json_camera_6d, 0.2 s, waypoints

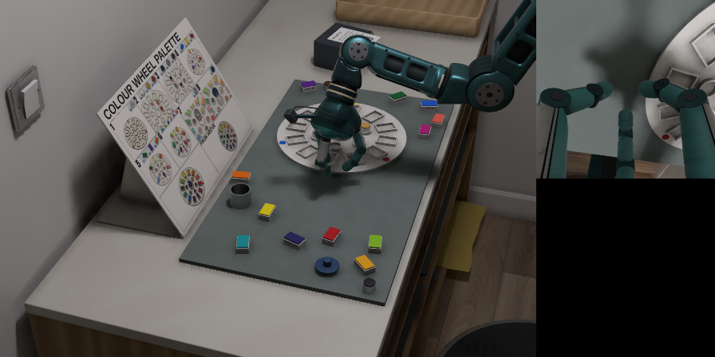R 135 -29 1848, -1 78 63, 53 -53 66, 35, tips 0 -26 152, 22 13 152, -22 13 152. Base. Camera 1121, -3 -81 -58
{"arm": {"position": [0.135, -0.029, 1.848], "rotation": [-0.850, -0.334, 0.407, 0.527, -0.531, 0.664], "gripper": 0.035, "thumb": [0.000, -0.026, 0.152], "index": [0.022, 0.013, 0.152], "middle": [-0.022, 0.013, 0.152]}, "base": [0.000, 0.000, 0.000]}

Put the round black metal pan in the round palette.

{"arm": {"position": [0.142, 0.001, 1.805], "rotation": [-0.885, -0.295, 0.361, 0.466, -0.549, 0.693], "gripper": 0.035, "thumb": [0.000, -0.025, 0.152], "index": [0.022, 0.013, 0.152], "middle": [-0.022, 0.013, 0.152]}, "base": [0.000, 0.000, 0.000]}
